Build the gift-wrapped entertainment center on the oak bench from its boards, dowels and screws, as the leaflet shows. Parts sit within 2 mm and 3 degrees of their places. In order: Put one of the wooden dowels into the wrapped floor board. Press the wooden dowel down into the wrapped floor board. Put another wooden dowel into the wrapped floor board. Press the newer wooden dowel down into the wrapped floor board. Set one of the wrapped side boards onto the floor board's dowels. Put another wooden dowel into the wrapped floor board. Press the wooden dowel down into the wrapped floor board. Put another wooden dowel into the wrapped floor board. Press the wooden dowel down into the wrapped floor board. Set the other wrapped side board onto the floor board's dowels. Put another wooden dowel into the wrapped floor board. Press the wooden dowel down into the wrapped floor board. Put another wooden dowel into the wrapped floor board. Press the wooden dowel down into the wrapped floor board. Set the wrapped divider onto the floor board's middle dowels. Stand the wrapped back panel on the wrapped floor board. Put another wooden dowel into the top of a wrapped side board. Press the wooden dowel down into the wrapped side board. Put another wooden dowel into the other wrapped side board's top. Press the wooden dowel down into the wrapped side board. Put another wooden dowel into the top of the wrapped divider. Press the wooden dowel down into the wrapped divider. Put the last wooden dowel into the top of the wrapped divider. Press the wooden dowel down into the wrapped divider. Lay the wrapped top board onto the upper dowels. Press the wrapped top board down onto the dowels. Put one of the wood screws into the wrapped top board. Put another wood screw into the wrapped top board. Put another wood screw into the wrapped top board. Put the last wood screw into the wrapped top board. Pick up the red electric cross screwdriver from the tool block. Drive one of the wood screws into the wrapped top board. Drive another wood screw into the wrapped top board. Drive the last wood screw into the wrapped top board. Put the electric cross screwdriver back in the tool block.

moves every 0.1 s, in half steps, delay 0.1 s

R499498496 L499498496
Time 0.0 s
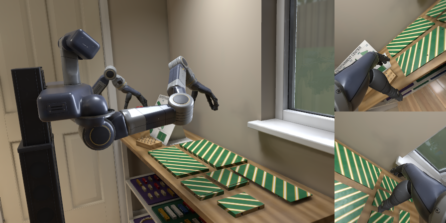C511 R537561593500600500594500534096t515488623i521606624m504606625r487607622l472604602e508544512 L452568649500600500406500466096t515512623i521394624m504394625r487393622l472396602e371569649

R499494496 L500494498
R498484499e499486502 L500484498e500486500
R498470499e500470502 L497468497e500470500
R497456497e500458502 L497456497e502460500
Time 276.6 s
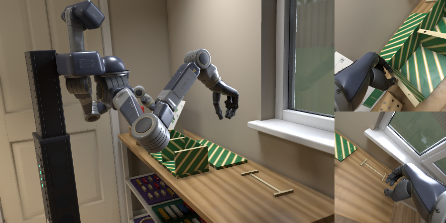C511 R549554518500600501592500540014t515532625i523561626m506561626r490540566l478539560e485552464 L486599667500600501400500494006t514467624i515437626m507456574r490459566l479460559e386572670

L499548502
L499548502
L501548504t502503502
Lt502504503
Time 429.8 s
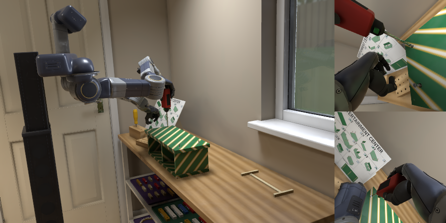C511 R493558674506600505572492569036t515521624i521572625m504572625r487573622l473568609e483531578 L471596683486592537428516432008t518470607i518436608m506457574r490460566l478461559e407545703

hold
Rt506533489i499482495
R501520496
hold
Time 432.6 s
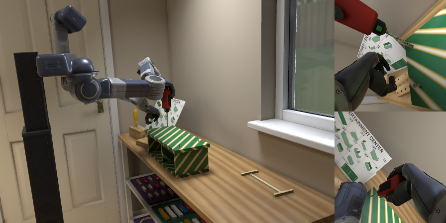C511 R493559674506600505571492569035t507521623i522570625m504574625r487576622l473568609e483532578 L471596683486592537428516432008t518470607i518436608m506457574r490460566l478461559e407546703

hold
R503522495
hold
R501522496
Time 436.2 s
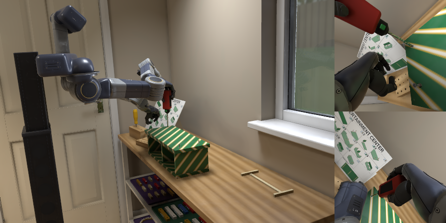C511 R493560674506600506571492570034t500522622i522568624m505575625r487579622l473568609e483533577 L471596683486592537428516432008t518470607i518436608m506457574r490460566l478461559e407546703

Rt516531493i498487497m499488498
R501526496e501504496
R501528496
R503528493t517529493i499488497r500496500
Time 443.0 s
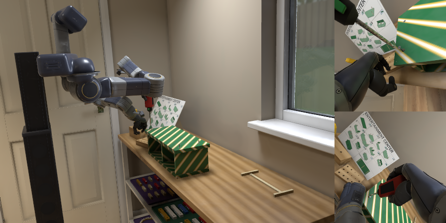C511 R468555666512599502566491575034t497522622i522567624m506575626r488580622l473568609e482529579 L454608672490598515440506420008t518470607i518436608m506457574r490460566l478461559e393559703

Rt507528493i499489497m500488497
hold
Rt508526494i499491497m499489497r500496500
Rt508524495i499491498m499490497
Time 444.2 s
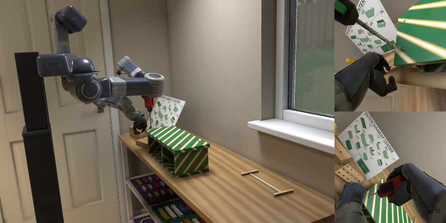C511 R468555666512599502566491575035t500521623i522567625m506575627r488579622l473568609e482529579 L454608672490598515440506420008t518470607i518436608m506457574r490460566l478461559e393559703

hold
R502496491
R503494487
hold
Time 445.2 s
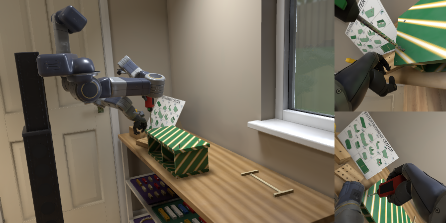C511 R468555664512599502566491575035t500521623i522567625m506575627r488579622l473568609e483529578 L453608672490598515440506420008t518470607i518436608m506457574r490460566l478461559e393559703

R498502499
R497504497
R497504497
hold
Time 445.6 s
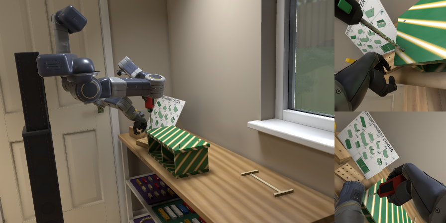C511 R468556664512599502566491575035t500521623i522567625m506575627r488579622l473568609e483530578 L454608672490598515440506420008t518470607i518436608m506457574r490460566l478461559e393559703

R499500496
Rt505523495i499491497m500490497
hold
hold
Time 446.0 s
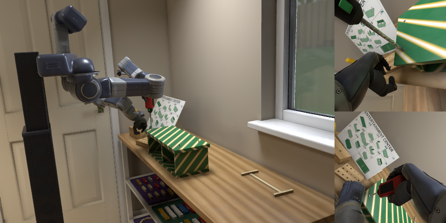C511 R468556664512599502566490575035t499521622i522567625m506575626r488579622l473568609e483530578 L453608672490598515440506420008t518470607i518436608m506457574r490460566l478461559e393559703

R500504498t505524494i499490497
R500508498t505526494
R499512496t505527493i499489497m499489497
R499514496t506528493i499488497
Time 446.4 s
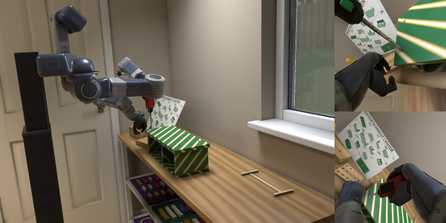C511 R468557665512599502566490575034t497522622i522567624m506575626r488580622l473568609e483530578 L453608671490598515440506420008t518470607i518436608m506457574r490460566l478461559e393559703

R499514496m499488497
Ri499490497
R499510496t509526495i499492498
Rt510524495i499493498m499489497
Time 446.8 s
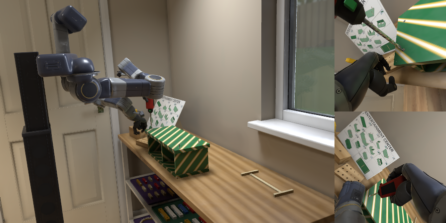C511 R468558665513599503566490575032t493522621i522565624m506575626r488581622l473568609e483531578 L453608672490598515440506420008t518470607i518436608m506457574r490460566l478461559e393559703

Rt511522496i499494498m499490497
R499510496t512521497i500495499m499490498
hold
R499512494t510525495i499492498
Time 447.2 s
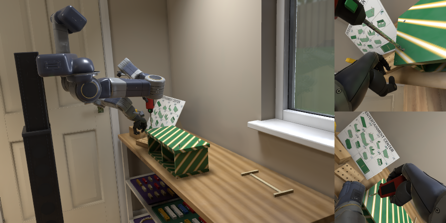C511 R468558665513599503565489575033t494522621i522565624m506575626r488580622l473568609e483531578 L453608671490598515440506420008t518470607i518436608m506457574r490460566l478461559e393559703

Rm499489497
hold
R501512496t510525495
Rt511526495
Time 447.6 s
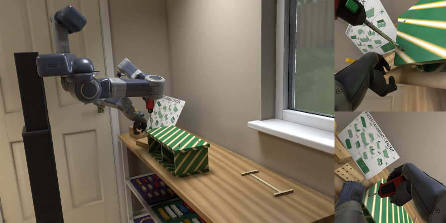C511 R468558665513599503565489575033t494522621i522565624m506575626r488580622l473568609e483531578 L453608671490598515440506420008t518470607i518436608m506457574r490460566l478461559e393559703

hold
R499512496e503500495
hold
R501512496t513526495i499491498r500495499
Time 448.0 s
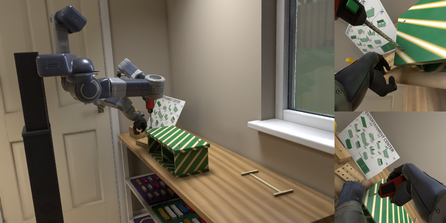C511 R468558665513599503565489575033t494522621i522565624m506575626r488580622l473568609e483530577 L453608671490598515440506420008t518470607i518436608m506457574r490460566l478461559e393559703

R501514496
hold
hold
hold
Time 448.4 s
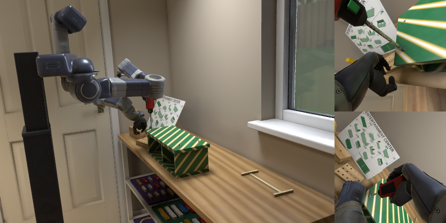C511 R468558665513599503565489575033t494522621i522565624m506575626r488580621l473568609e483530577 L453608671490598515440506420008t518470607i518436608m506457574r490460566l478461559e393559703

hold
R501514494t513525496i500492498r500496500
hold
R499514496
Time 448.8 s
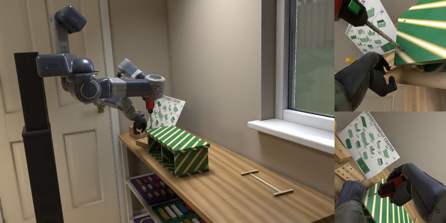C511 R468558665513599503565489575033t494522621i522565624m507575626r487580622l473568609e483530577 L453608671490598515440506420008t518470607i518436608m506457574r490460566l478461559e393559703

R499514496
hold
R501514496t514524496i499493498
hold
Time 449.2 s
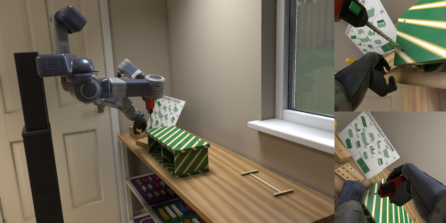C511 R468559665513599503565489575033t494522621i523565624m507575626r487579622l473568609e483530577 L453608671490598515440506420008t518470607i518436608m506457574r490460566l478461559e393559703

R501514496
hold
R499516496t514526496
hold
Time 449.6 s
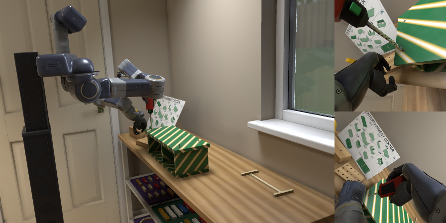C511 R468559665513599503565490575033t495522621i523565624m507575626r487579622l473568609e483531577 L453608671490598515440506420008t518470607i518436608m506457574r490460566l478461559e393559703

hold
R501516496
hold
hold
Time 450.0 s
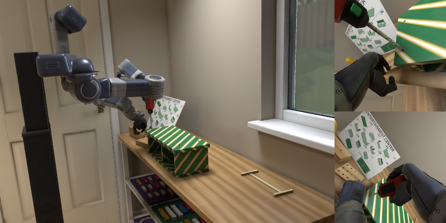C511 R468559665513599503565489575033t495522621i523565624m507575626r487579622l473568609e483531577 L453608671490598515440506420008t518470607i518436608m506457574r490460566l478461559e393559703

hold
R501516496
Rt514525496
hold
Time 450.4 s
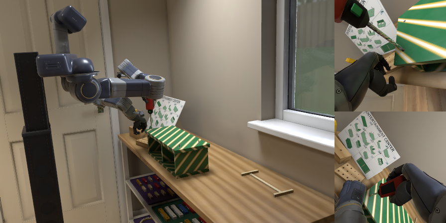C511 R468559665513599503565490575033t495522621i523565624m507575626r487579622l473568609e483531577 L453608671490598515440506420008t518470607i518436608m506457574r490460566l478461559e393559703

R501516496
hold
hold
R499516496
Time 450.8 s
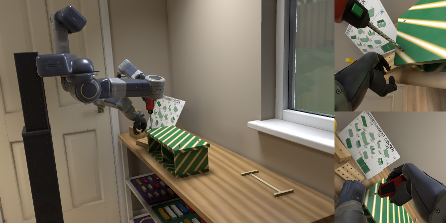C511 R468559665513599503565490575033t495522621i523565624m507575626r487579622l473568609e483531577 L453608671490598515440506420008t518470607i518436608m506457574r490460566l478461559e393559703

hold
R501518496t515525496i498492498m498489498
hold
hold
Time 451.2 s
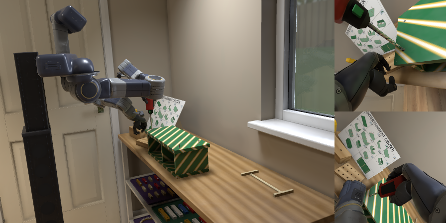C511 R468559665513599503565489575033t495522621i522565624m507575626r487579622l473568609e483531577 L453608671490598515440506420008t518470607i518436608m506457574r490460566l478461559e393559703

hold
R501518496
hold
hold
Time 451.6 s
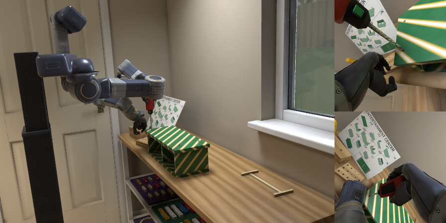C511 R468560665513599503565489575033t495522621i522565624m506575626r487579622l473568609e483531577 L453608671490598515440506420008t518470607i518436608m506457574r490460566l478461559e393559703

R501518496
hold
hold
R501518496
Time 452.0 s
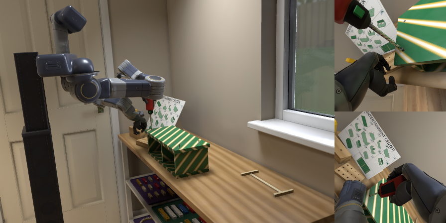C511 R468560665513599503565489575033t495522621i522565624m506575626r487579622l473568609e483531577 L453608671490598515440506420008t518470607i518436608m506457574r490460566l478461559e393559703

hold
hold
hold
hold
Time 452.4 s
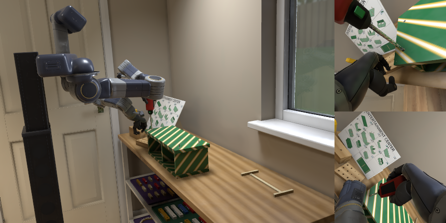C511 R468560665513599503565489575033t495522621i522565624m506575626r487579622l473568609e483531577 L453608671490598515440506420008t518470607i518436608m506457574r490460566l478461559e393559703

R501518496
R501520496
hold
Rt521525496
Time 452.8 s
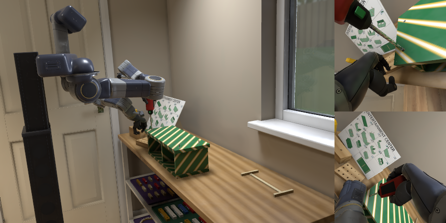C511 R468560665513599503565489575033t495522621i522565624m506575626r487579622l473568609e483531577 L453608671490598515440506420008t518470607i518436608m506457574r490460566l478461559e393559703

R501520496
hold
hold
R501520496t518527494i499490497m498488497r501496499
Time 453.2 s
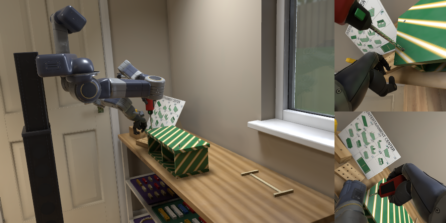C511 R468560665513599503565489575034t498522622i522566625m506576626r487579622l473568609e483532577 L453608671490598515440506420008t518470607i518436608m506457574r490460566l478461559e393559703

hold
R501520496
R501520496t518530493i498489497m499487497
Rt518532492i498488496
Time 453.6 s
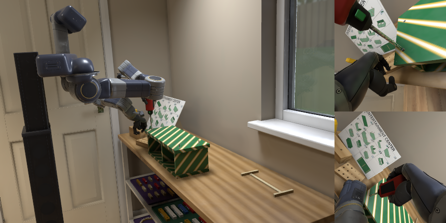C511 R468560665513599503565490575034t498522622i522567625m506576626r487578621l473568609e483532577 L453608671490598515440506420008t518470607i518436608m506457574r490460566l478461559e393559703

R501520496t518533492i498487496m499486497
hold
hold
R503520495t519532492
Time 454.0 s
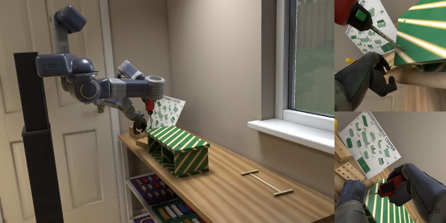C511 R468561665513599503565489576034t498522622i522567624m506576626r487578621l473568609e483532577 L453608671490598515440506420008t518470607i518436608m506457574r490460566l478461559e393559703

hold
R501520496t519530493i499488497m498487497
hold
R501520496
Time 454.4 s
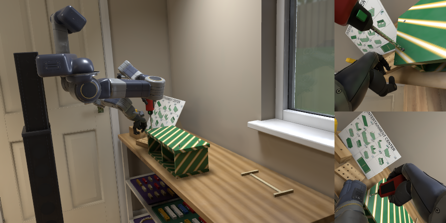C511 R468561665513599503565490576034t498522622i522567625m506576626r487578621l473568609e483532577 L453608671490598515440506420008t518470607i518436608m506457574r490460566l478461559e393559703

hold
Rt518529494i498489497
hold
R501522496
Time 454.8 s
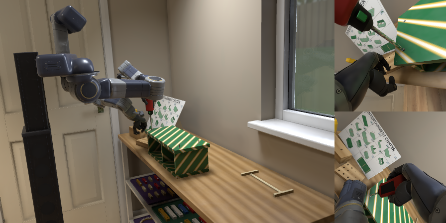C511 R468561665513599503565490576034t498522622i522567625m506576626r487578621l473568609e483532577 L453608671490598515440506420008t518470607i518436608m506457574r490460566l478461559e393559703

Rt518528494
hold
hold
hold
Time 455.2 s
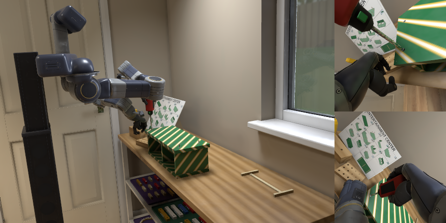C511 R468561665513599503565489576034t498522622i521567625m505576626r487578621l473568609e483532577 L453608671490598516440506420008t518470607i518436608m506457574r490460566l478461559e393559703

hold
R503522495
R503524495
hold
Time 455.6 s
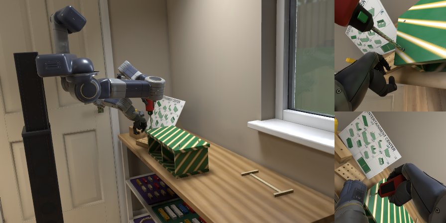C511 R468561665513599503565489576034t498522622i521567625m505576626r487578621l473568609e483532577 L453608671490598515440506420008t518470607i518436608m506457574r490460566l478461559e393559703

hold
hold
hold
R501524494
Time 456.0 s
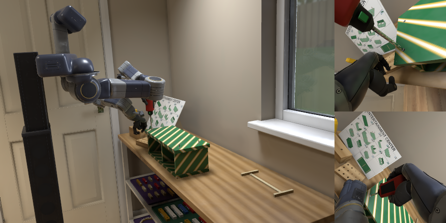C511 R468561665513599503565489576034t498522622i521567625m505576626r487578621l473568609e483532577 L453608671490598515440506420008t518470607i518436608m506457574r490460566l478461559e393559703

hold
hold
R503524495
hold
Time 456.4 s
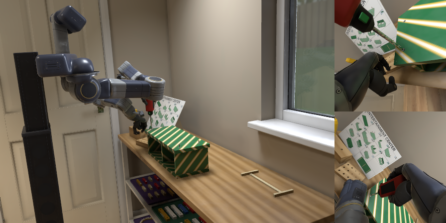C511 R468561665513599503564489576034t497522622i521567625m505576626r487578621l473568609e483532577 L453608671490598516440506420008t518470607i518436608m506457574r490460566l478461559e393559703

hold
hold
R501524496
hold
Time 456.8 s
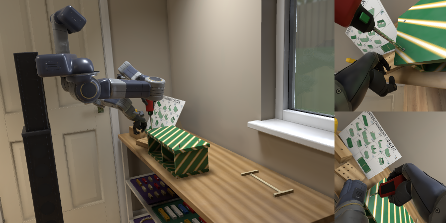C511 R468562665513599503564489576034t497522621i521566625m505576626r487578621l473568609e483532577 L453608671490598515440506420008t518470607i518436608m506457574r490460566l478461559e393559703

R503524495
R503524495
hold
hold
